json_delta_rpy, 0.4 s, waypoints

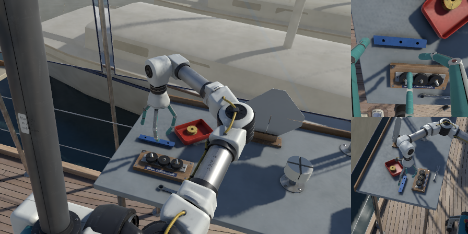R 625 -9 88, -2 -4 -100, -44 -90 4, 98, tips 0 -104 197, 27 15 200, -27 16 200. Camera -216 -291 855, 77 20 -61, 28 -96 4

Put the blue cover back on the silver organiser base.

{"arm": {"position": {"x": 36.9, "y": 15.5, "z": -41.5}, "rotation": {"roll": -0.5, "pitch": 0.6, "yaw": 24.9}, "thumb": {"thumb_x": 0.0, "thumb_y": 0.1, "thumb_z": 0.0}, "index": {"index_x": 0.4, "index_y": 0.3, "index_z": -0.1}, "middle": {"middle_x": 0.1, "middle_y": 0.2, "middle_z": 0.6}}}
